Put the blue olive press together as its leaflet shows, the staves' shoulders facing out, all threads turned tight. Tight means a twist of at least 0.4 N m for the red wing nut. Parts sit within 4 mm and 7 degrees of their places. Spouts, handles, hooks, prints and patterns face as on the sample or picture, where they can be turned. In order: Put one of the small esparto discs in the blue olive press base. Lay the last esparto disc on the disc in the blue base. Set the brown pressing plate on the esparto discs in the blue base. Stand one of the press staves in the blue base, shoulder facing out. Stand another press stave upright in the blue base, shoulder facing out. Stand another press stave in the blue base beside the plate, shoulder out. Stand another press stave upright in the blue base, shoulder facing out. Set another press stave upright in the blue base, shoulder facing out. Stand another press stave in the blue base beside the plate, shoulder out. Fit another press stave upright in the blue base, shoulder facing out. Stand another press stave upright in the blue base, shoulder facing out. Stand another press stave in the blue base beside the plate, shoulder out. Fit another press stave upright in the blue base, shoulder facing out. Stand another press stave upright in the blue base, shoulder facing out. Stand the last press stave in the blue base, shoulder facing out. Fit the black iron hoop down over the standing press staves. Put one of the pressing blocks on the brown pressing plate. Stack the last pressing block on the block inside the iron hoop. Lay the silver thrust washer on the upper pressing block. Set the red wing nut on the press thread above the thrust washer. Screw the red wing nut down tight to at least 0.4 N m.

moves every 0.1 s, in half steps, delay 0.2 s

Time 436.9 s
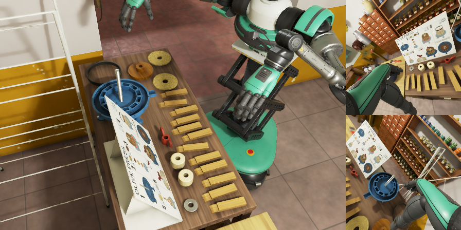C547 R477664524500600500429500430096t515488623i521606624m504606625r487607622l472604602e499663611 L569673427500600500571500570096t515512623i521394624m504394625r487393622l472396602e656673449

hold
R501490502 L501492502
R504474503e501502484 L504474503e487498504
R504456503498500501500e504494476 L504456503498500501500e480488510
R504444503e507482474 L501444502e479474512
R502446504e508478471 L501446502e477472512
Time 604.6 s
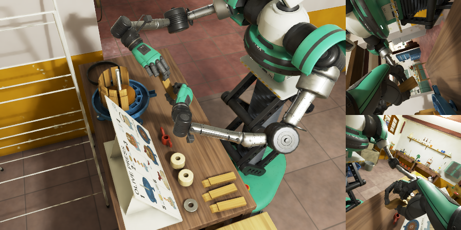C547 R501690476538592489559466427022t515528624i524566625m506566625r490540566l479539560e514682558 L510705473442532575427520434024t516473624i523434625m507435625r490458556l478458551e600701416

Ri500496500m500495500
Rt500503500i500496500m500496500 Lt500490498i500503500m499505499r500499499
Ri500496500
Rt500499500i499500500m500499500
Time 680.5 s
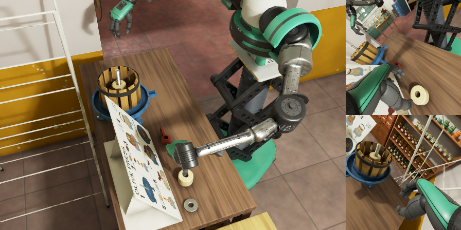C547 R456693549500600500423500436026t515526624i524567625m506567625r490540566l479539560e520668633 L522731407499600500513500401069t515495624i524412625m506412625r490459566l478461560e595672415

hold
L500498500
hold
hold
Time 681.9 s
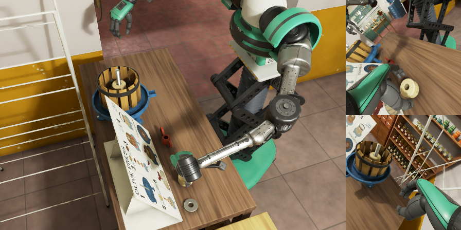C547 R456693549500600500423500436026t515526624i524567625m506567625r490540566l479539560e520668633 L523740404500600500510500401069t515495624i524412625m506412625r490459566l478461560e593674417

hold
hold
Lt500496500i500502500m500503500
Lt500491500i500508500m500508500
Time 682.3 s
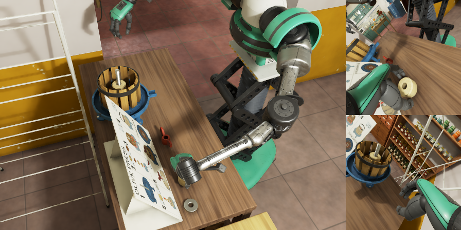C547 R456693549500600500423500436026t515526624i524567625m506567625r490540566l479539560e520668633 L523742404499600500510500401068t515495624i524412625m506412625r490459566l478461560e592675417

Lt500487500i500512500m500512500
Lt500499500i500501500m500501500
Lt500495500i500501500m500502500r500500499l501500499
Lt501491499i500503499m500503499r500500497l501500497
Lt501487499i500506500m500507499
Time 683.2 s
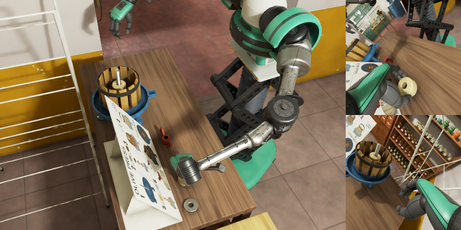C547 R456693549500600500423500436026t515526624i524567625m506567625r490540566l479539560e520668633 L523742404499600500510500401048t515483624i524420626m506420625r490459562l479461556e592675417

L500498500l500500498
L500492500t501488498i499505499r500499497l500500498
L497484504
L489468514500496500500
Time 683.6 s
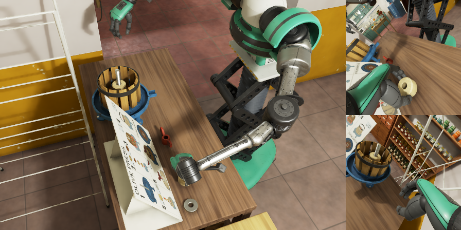C547 R456693549500600500423500436026t515526624i524567625m506567625r490540566l479539560e520668633 L523741404499600500510500401048t515484624i524421625m506421625r490459559l479461553e592674417

L478454527500490500500r500499498l500499499
L462442545500484500500
L451440562500480500500
L443440573500478500500
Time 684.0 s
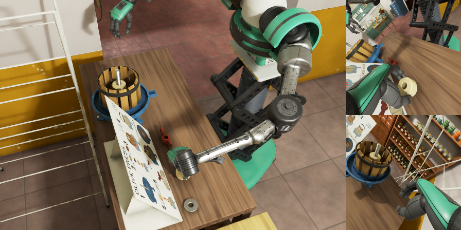C547 R456693549500600500423500436026t515526624i524567625m506567625r490540566l479539560e520668633 L518733409500600500516500401048t515484624i523421625m506421625r490458556l478460552e594672416

L440440577500476500500r500499499l500499499e490484498
L440438577501476502500
L440440577503476501500
L440440577503474501500
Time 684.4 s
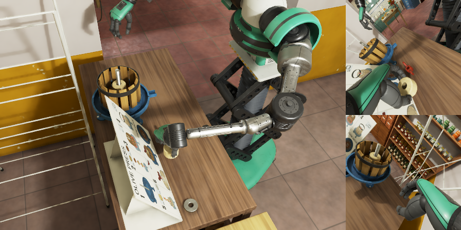C547 R456693549500600500423500436026t515526624i524567625m506567625r490540566l479539560e520668633 L506720425500600499532499405048t515484624i523421625m506421625r490457556l478459551e592669416

L440440577500474500500
L440440577500476500500
L439440575500476500500e458480514
L439440575501476502500e457478517
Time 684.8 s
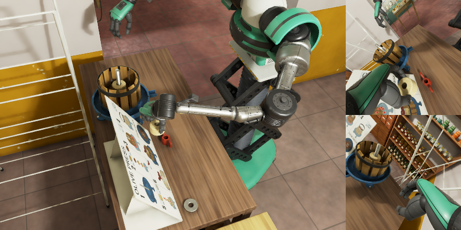C547 R456693549500600500423500436026t515526624i524567625m506567625r490540566l479539560e520668633 L494708441500600500549500413048t515484624i523421625m506421625r490457555l478459550e585667418

L440440577501476502500e453476521
L442440576500476500500
L442440576500474500500
L440438577501474502500
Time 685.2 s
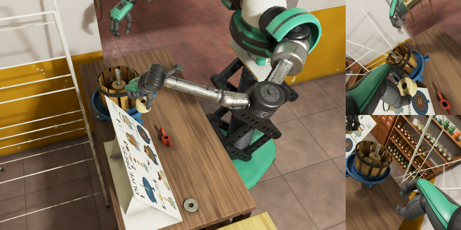C547 R456693549500600500423500436026t515526624i524567625m506567625r490540566l479539560e520668633 L481696457501600500563500422048t515484624i523421625m506421625r490457555l478459550e575662422

L440440577501476502500
L440440577500476500500
L442442576500476500500e444456554
L446450571499478503500
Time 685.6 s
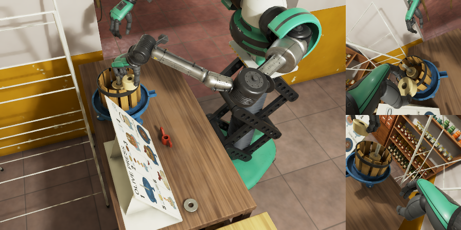C547 R456693549500600500423500436026t515526624i524567625m506567625r490540566l479539560e520668633 L468683473501600500576500435048t515484624i523421625m506421625r490457555l478459550e562656432

L452466562499480503500
L466494544500484500500
L479514526500488500500
L490520512
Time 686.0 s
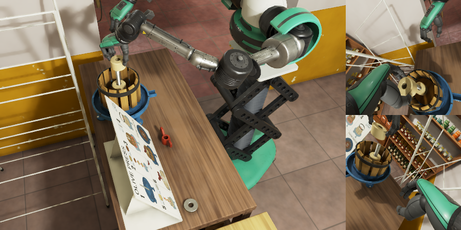C547 R456693549500600500423500436026t515526624i524567625m506567625r490540566l479539560e520668633 L459676486501600500584499447048t515484624i523421625m506421625r490457555l478459550e553650442

L497516504501498502500
L502510499
hold
hold
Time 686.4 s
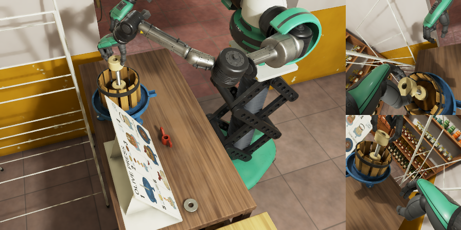C547 R456693549500600500424500436026t515526624i524567625m506567625r490540566l479539560e520668633 L457680487500600500586500449048t515484624i523421625m506421625r490457555l478459550e553651443

L500498500
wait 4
L502502499
L502506499497500499500
L502510499
L503510501
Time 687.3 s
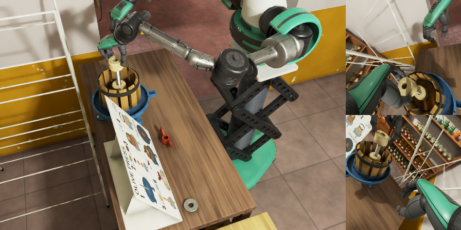C547 R456693549500600500423500436026t515526624i524567625m506567625r490540566l479539560e520668633 L457680487500600500586500449048t515484624i523421625m506421625r490457555l478459550e553652443

L502512499
L502512499
L502512499t500488498i500505500
L500508500
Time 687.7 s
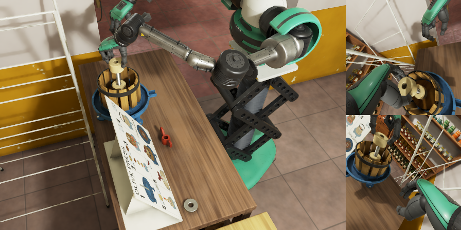C547 R456693549500600500423500436026t515526624i524567625m506567625r490540566l479539560e520668633 L458683487501600499586499449048t515484624i523421625m506421625r490457555l478459550e553653442

L500504500
hold
L501500502
hold
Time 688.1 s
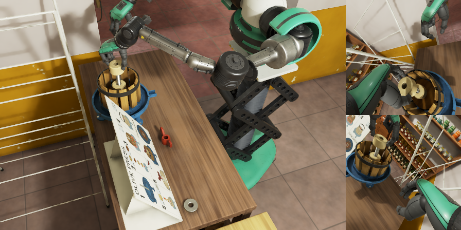C547 R456693549500600500423500436026t515526624i524567625m506567625r490540566l479539560e520668633 L458685487501600499586499449048t515483624i524421625m506421625r490457555l478459550e553653442

hold
L500504500
L502512499
L502526499
L502538499
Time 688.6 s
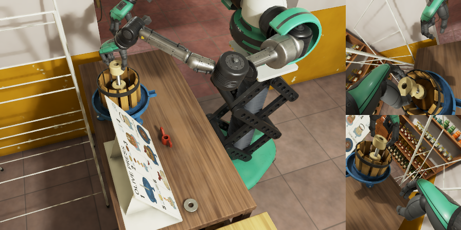C547 R456693549500600500423500436026t515526624i524567625m506567625r490540566l479539560e520668633 L458686487501600499586499449048t515483624i524421625m506421625r490457555l478459550e553654442

L500548500
L499550498e504516496
L502542499502500499500
L502530499
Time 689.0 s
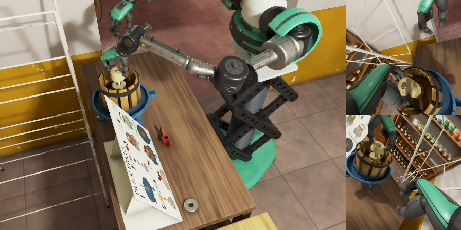C547 R456693549500600500423500436026t515526624i524567625m506567625r490540566l479539560e520668633 L458695487501600499586499449048t515483624i524421625m506421625r490457555l478459550e554658441

L500518500
L500508500
hold
hold
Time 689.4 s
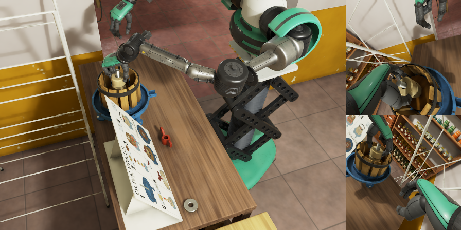C547 R456693549500600500423500436026t515526624i524567625m506567625r490540566l479539560e520668633 L458700487501600500586499449048t515483624i524421625m506421625r490457555l478459550e555660441

hold
L500500500t500494500i500503500m500503500
L500502500t499500500i500501500m500501500
Lt500501500i500499500m500499500
Lt500501500i500498500m500498500
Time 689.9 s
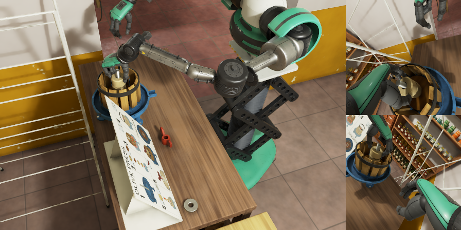C547 R456693549500600500423500436026t515526624i524567625m506567625r490540566l479539560e520668633 L458700487501600500586499449049t514484624i524421626m506421626r490457555l478459550e555660441

Lt500501500i500497500m500497500
L500498500t500502500i500497500m500497500
L500488500t501506500i500496500m500496500r500501504l501502502
L500474500l501502505
L502452499r500502507l500501504
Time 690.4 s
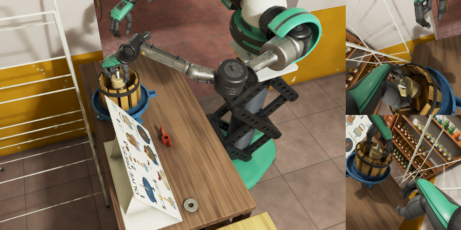C547 R456693549500600500423500436026t515526624i524567625m506567625r490540566l479539560e520668633 L458700487501600500586499449055t514487624i524417626m506417626r490457556l478459551e554660441

L503434496t500501500r500501504l500501506
L511434486i499500500
L521450470r500500502l501500504
L536480446500502500500
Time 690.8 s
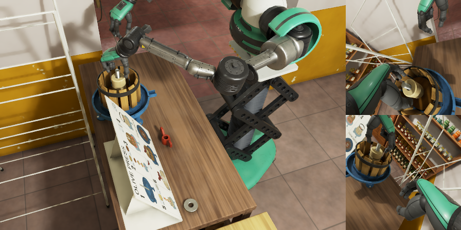C547 R456693549500600500423500436026t515526624i524567625m506567625r490540566l479539560e520668633 L458689486501600500586499449062t515491624i524415626m506415626r490459562l478461557e554655441

L547508428r500500502e551506441
L556528414500502500500t500501500r500500502
L558534409500502500500
L560538410r500501501
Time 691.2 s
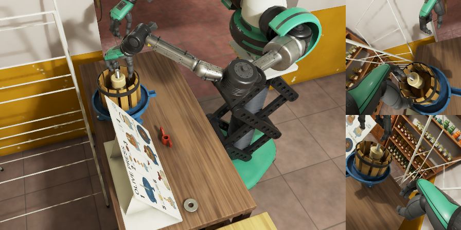C547 R456693549500600500424500436026t515526624i524567625m506567625r490540566l479539560e520669633 L466687474500600500586500448062t515491624i523415626m506415626r490459564l479461559e564656430

L560538410500502500500
L558538411500504500500
L558536411e570510465
L558536409e570506470
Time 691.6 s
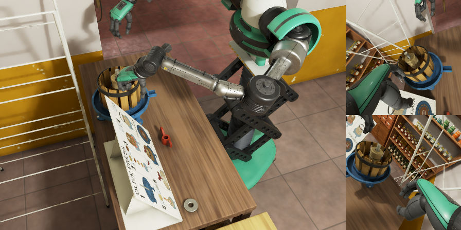C547 R456693549500600500423500436026t515526624i524567625m506567625r490540566l479539560e520668633 L478695455500600500585500447062t515492624i523415626m506415626r490460566l479461560e579661419

L558538409500502500500e568506475
L560540410e564508480
L560536410500502500500e561504483
L558538411500504500500
